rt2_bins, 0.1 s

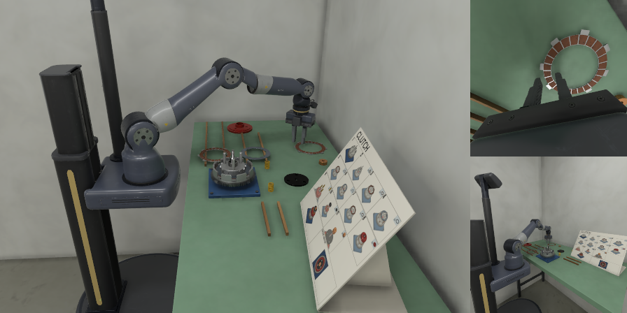R 667 228 25, -1 -1 -100, 83 -55 0, 29. Base. Camera 323 -1191 653, 5 90 -44, 100 -5 0

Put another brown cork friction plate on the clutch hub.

0 128 128 125 128 128 128 187 128 128 128
